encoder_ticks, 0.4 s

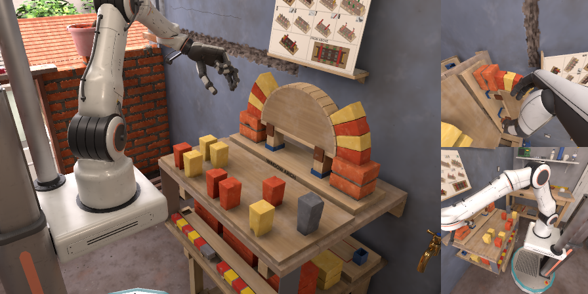R joints -43 28 88 -85 86 27, 626 245 279, 2 -70 -71, 100 1 2, 69, tips 22 21 177, 34 112 178, 9 111 178, -14 57 94, -30 56 84. Torso joints 538. Base. Camera -155 -823 709, 52 72 -46, 81 -58 -1
1555,2365,3048,1080,3021,2361,69,22,21,177,34,112,178,9,111,178,-14,57,94,-30,56,84,538,0,0,2048

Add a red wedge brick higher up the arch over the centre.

1494,2302,3225,1084,3020,2484,69,22,21,177,34,112,178,9,111,178,-14,57,94,-30,56,84,538,0,0,2048
